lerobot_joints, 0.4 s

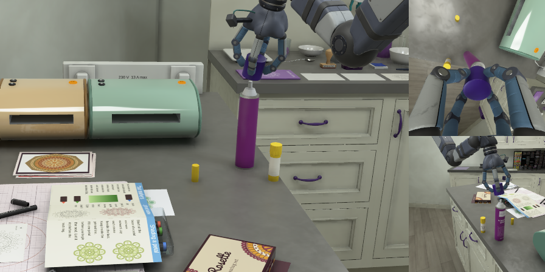R joints -23 35 91 0 -110 50, 491 203 265, 27 11 -96, 87 -46 19, 39, tips 0 -27 146, 28 0 146, -1 27 146, -27 1 146. Torso joints 603. Base. Camera -1001 613 619, 93 -19 -33, -18 -98 5
{"j1.pos": -22.5, "j2.pos": 35.2, "j3.pos": 91.4, "j4.pos": -0.2, "j5.pos": -109.8, "j6.pos": 49.5, "grip.pos": 26, "thumb_x.pos": 0.0, "thumb_y.pos": -27.5, "thumb_z.pos": 145.7, "index_x.pos": 28.4, "index_y.pos": -0.3, "index_z.pos": 145.7, "middle_x.pos": -0.6, "middle_y.pos": 27.5, "middle_z.pos": 146.0, "ring_x.pos": -27.1, "ring_y.pos": 1.1, "ring_z.pos": 146.2, "t1.pos": 603.5, "forward.pos": 0.0, "left.pos": 0.0, "turn_left.pos": 0.0}

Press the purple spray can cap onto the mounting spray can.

{"j1.pos": -21.5, "j2.pos": 41.9, "j3.pos": 79.7, "j4.pos": -0.9, "j5.pos": -109.3, "j6.pos": 50.6, "grip.pos": 16, "thumb_x.pos": 0.0, "thumb_y.pos": 0.0, "thumb_z.pos": 130.5, "index_x.pos": -10.6, "index_y.pos": 1.3, "index_z.pos": 122.6, "middle_x.pos": 0.5, "middle_y.pos": -12.0, "middle_z.pos": 120.7, "ring_x.pos": 12.0, "ring_y.pos": -0.8, "ring_z.pos": 121.2, "t1.pos": 603.5, "forward.pos": -0.1, "left.pos": -0.1, "turn_left.pos": 0.0}
